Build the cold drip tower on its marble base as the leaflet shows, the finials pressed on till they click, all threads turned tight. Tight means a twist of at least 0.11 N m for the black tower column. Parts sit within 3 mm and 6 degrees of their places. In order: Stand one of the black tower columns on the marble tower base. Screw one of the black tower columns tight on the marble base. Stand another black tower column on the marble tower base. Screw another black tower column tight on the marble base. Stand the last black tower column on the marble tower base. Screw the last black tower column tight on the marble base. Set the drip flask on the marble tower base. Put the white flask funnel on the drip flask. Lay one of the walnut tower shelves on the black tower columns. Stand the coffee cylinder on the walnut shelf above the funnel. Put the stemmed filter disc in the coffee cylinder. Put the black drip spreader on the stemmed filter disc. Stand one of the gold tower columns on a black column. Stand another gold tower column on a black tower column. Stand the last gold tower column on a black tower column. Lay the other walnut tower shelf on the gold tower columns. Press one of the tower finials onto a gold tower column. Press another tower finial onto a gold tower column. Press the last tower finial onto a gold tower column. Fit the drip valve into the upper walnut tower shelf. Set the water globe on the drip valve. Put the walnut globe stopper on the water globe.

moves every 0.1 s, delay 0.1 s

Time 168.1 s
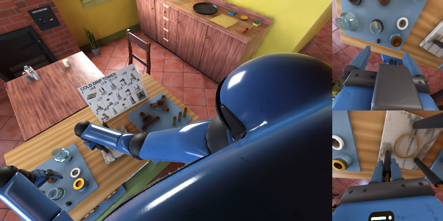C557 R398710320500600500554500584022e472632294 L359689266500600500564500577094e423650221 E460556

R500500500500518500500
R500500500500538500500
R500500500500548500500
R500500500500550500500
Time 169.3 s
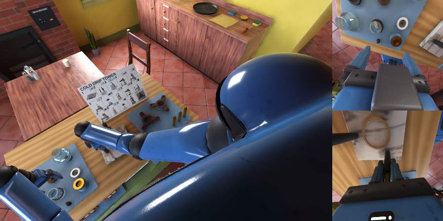C557 R398710320500600500551500414022e471632294 L359689266500600500564500577094e422650221 E460556

R499499500499543500500
R499499500499534499500
R499499500499531500500
R499499500499530500500
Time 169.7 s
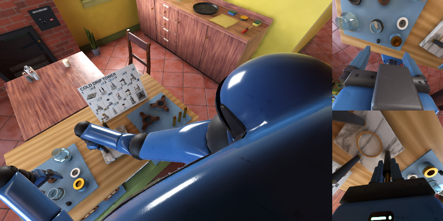C557 R398710320500600500502500400022e471632294 L359689266500600500564500577094e422650221 E460556

R499499500499523500500
R499499500499515500500
R500499500499511500500
R501499500499510500500
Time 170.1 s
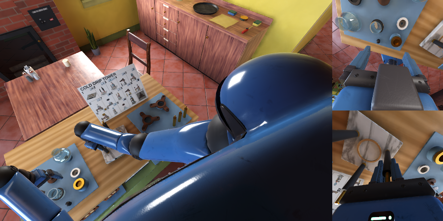C557 R398710320500600500471500404022e472632294 L359689266500600500564500577094e423650220 E460556

R501499500499509500500
R501499500499510500500
R500500500500499500500
hold
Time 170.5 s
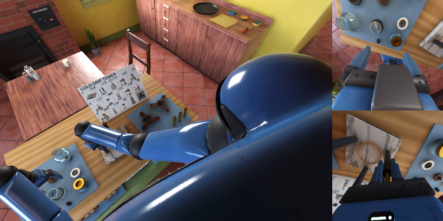C557 R398710320500600500462500407021e471632294 L359689266500600500564500577094e422650221 E460556

hold
hold
hold
R501500500500512500500
R501500500500525500500
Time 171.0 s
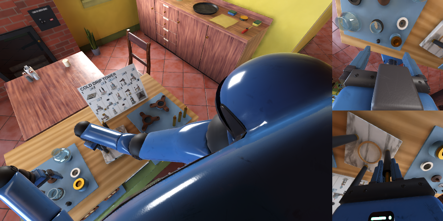C557 R398710320500600500457500410021e471632294 L359689266500600500564500577094e423650221 E460556

R500500500500530500500
R500500500500528500500
R500500500500517500500
R500500500500506500500
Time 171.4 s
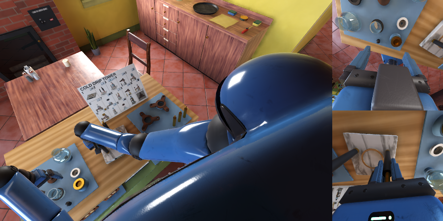C557 R398710320500600500428500430022e471632294 L359689266500600500564500577094e422650220 E460556

hold
hold
R501499500500507500500
R501499500500512500500
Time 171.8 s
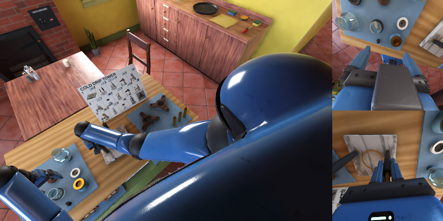C557 R398710320500600500424500435021e472633294 L359689266500600500564500577094e423650220 E460556

R500499500500509500500
hold
hold
hold
hold
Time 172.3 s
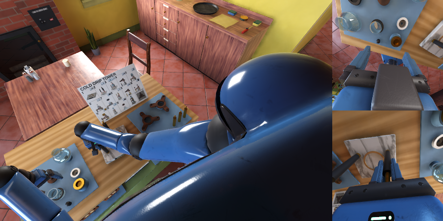C557 R398710320500600500420500441021e472632294 L359689266500600500564500577094e423650220 E460556

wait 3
E508500
E531500
E564501
E595502
E615502
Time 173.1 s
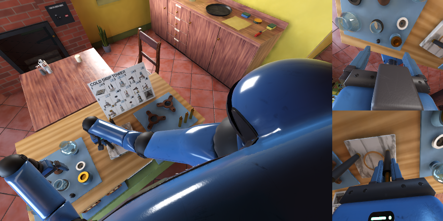C557 R415710335500600500411500455021e483632297 L367689288500600500576500565094e422650233 E470557

E618502
E603501
E572501
hold
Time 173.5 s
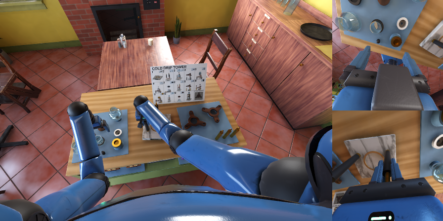C557 R474710360500600500400500502021e516632295 L409689341500600500598500522094e432650266 E498557

hold
hold
hold
hold
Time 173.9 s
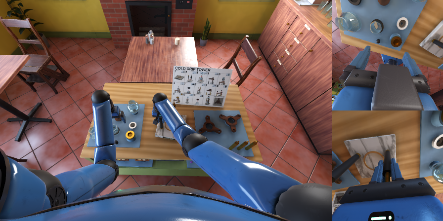C557 R485710361500600500401500511021e521632293 L420689348500600500599500513094e435650272 E503557

hold
hold
R500499500500501500514
hold
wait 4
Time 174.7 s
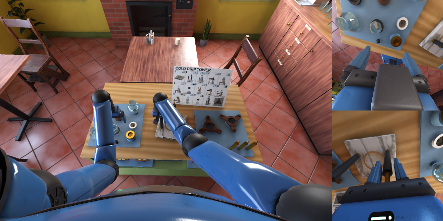C557 R485710362500600500401500512035e521632293 L420689348500600500599500513094e435650272 E503557

R500494499
R500483499
R500471499
R500463499
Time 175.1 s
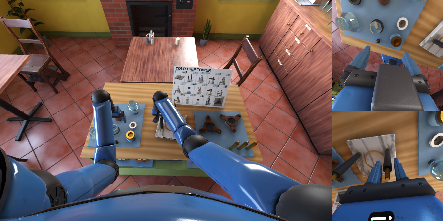C557 R485704361500600500401500512035e522633292 L420689348500600500599500513094e435650272 E503557

R501460500
R502461501500501500500
R509469504500502500500
R519480508499504500500
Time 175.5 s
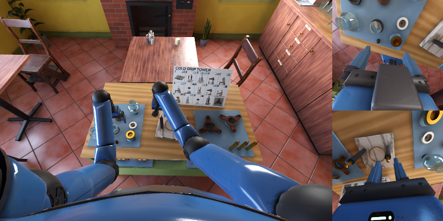C557 R486687362500600501401499513035e523634291 L420689348500600500599500513094e435650272 E503557

R529489512499507500500
R537493514500508500500
R538495514500508500500
R532496512500507499500
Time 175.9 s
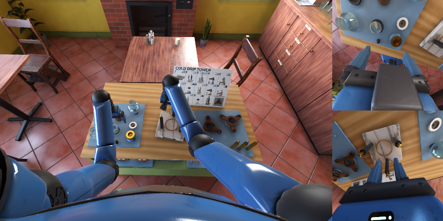C557 R500683367499600500403499523035e528634293 L420689348500600500599500513094e435650272 E503557

R522497509500505499500
R509499504
hold
hold
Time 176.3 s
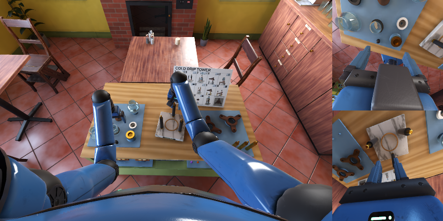C557 R507682371500600500404500529035e531634295 L420689348500600500599500513094e435650272 E503557

hold
hold
hold
R500505500e500506500 L500505500e500505500
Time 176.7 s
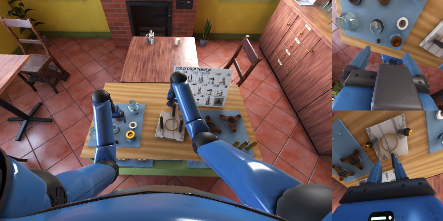C557 R507682371500600500404500529035e531634295 L420689348500600500599500513094e435650272 E503557

R500513500e500514500 L500513500e500514500
R500520499e500520500 L500520500e500520500
R500522500e500521499 L500522500e500521500
R500519500e500520500 L500520500e500520500
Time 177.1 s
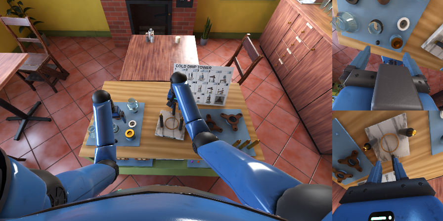C557 R507682370500600500404500529035e531632295 L420690348500600500599500513094e435649272 E503557

R500513500e500516500 L500513500e500516500
hold
L500500499
hold
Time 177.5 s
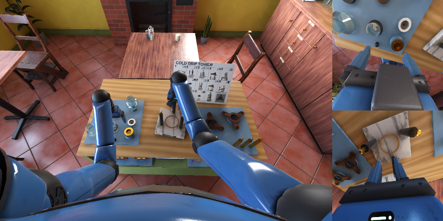C557 R507682371500600500404500529035e531634295 L420689348500600500599500513094e435650272 E503557

hold
hold
L487503501500503500474
L473506501500505500500
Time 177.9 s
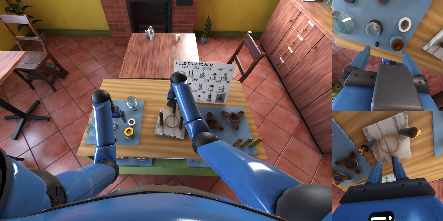C557 R507682371500600500404500529035e531634295 L417690348500600500599500511094e434650272 E503557

L461507501500507500500
L453509501500509500500
L450510502500510501500
L449510502500511501500
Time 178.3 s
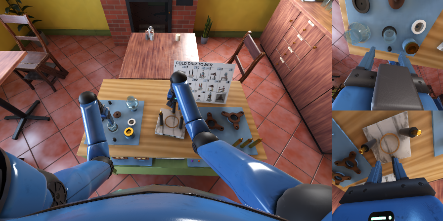C557 R507682371500600500404500529035e531634295 L401693348501600500600499500068e430648275 E503557

L450509502500510501500
L453508502501509501500
L460507501501508501500
L470505500500506501500
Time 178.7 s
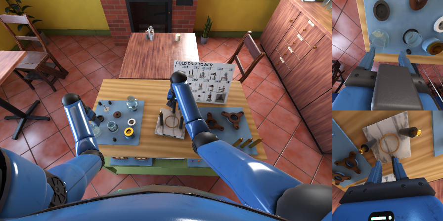C557 R507682371500600500404500529035e531634295 L377698349500600500599500484068e419644281 E503557

L484503500
L496500501500501500500
hold
hold
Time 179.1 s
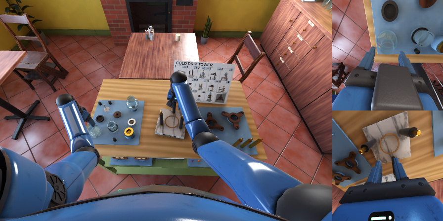C557 R507682371500600500404500529035e531634295 L373699349501600500598499481068e417642282 E503557

hold
hold
L499507499
L499514498500500501500
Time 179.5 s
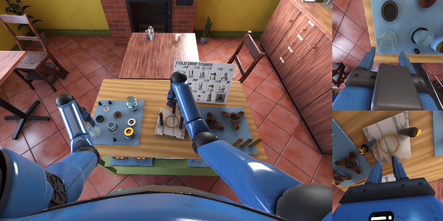C557 R507682371500600500404500529035e531634295 L373699349500600500598500481068e417642282 E503557

L499519498
L500521498
L500519499501500500500
L500514499
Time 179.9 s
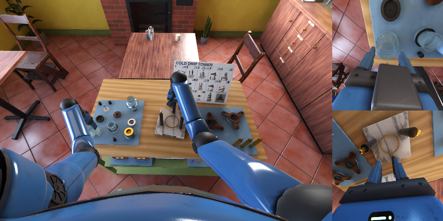C557 R507682371500600500404500529035e531634295 L373709348500600500598500481068e417643282 E503557

L500507499
hold
hold
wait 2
L500500500500500500477
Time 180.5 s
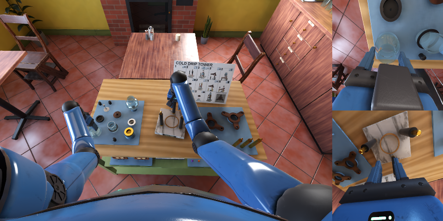C557 R507682371500600500404500529035e531634295 L373711348500600500598500481068e417643281 E503557

hold
hold
hold
hold
hold
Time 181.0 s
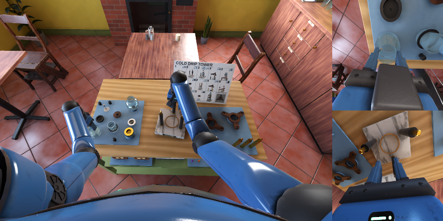C557 R507682371500600500404500529035e531634295 L373711348500600500598500481048e417643282 E503557

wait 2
R513504496 L500486500
R526508493 L501472500
R538512490 L509461501
R546514488 L519456502
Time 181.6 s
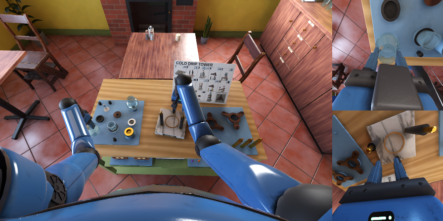C557 R515684369500600500404500529035e535636293 L374703348500600500598500481048e418643281 E503557

R549516487 L530459504
R549516488 L540467505500500500500
R549516488 L546476504504500501500
R547515488 L548481502508500503500
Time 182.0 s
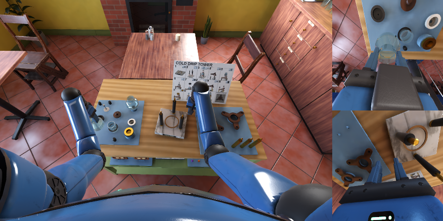C557 R537691364500600500404500529035e543642286 L388686350499600502598502481048e422645280 E503557

R541513488 L549482500509500503500
R533510490 L550482500508500501500
R519505495 L550482501508501500500
R505501499 L550482503508501499500
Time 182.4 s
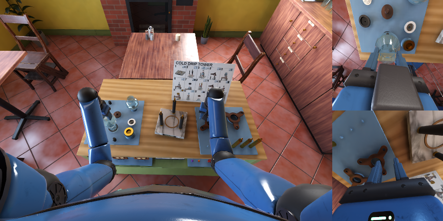C557 R554697359500600500404500529035e550645280 L412677351495598517598508481048e434650270 E503557

L550483504508500498500
R499500500 L550483503507500497500
L550482503507501497500
L551481503507501496500
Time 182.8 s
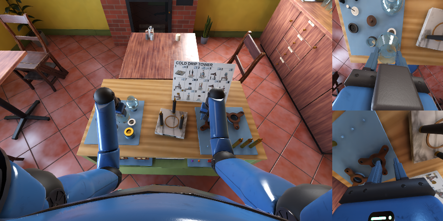C557 R554697359500600500404500529035e551645280 L435670353498596528598508482048e440651266 E503557

L552481503507501495500
L551481504506501495500
L550480505504501495500
L550480506503501494500
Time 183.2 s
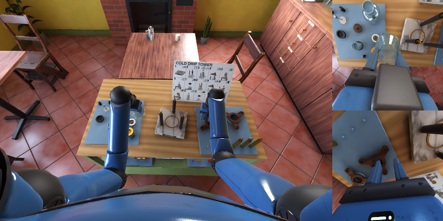C557 R554697359500600500404500529035e550645280 L457661355504593536598503481048e445651268 E503557

L550481507503501494500
L551481507503501494500
L551482507501501495500
L550486507499501496500
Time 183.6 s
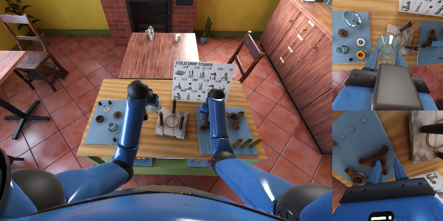C557 R554697359500600500404500529035e550645280 L477654357512591539598496480048e450649273 E503557

L548498508498501496500
L543512509496501498500
L531529509492501501500
L520542509488501504500
